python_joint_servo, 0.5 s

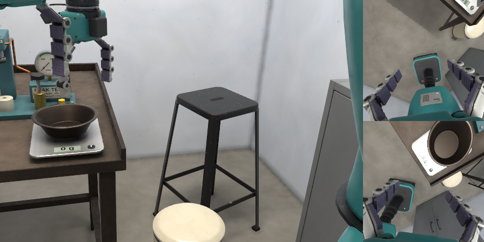R joints 10 43 120 0 90 -10, 645 -292 180, -1 0 -100, 0 -100 0, 116. L joints -23 21 114 0 90 23, 515 -29 283, 0 0 -100, 0 -100 0, 116. Torso joints 155. Camera 104 305 456, 42 -81 -40, -88 -48 5
right.servo_j([0.181, 0.748, 2.091, -0.006, 1.575, -0.180])
right.gripper.move(0.116)
left.servo_j([-0.405, 0.361, 1.988, -0.001, 1.570, 0.405])
left.gripper.move(0.116)
torso.move(0.155)

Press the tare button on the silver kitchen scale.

finish()
